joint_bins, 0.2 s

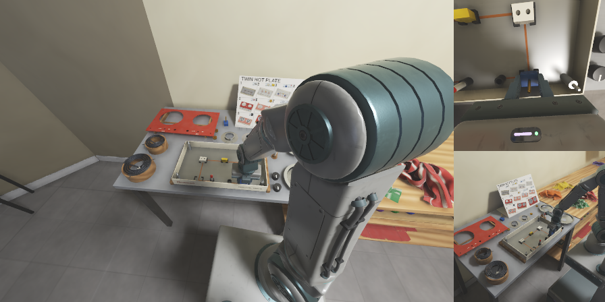R joints -49 10 -22 140 4 24 19, 356 147 37, 11 1 -99, 8 -100 0, 35. Torso joints 424. Base. Camera 1 163 633, 65 11 -75, 17 -99 0

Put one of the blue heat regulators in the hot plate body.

128 129 128 128 128 127 128 104 128 128 128 128
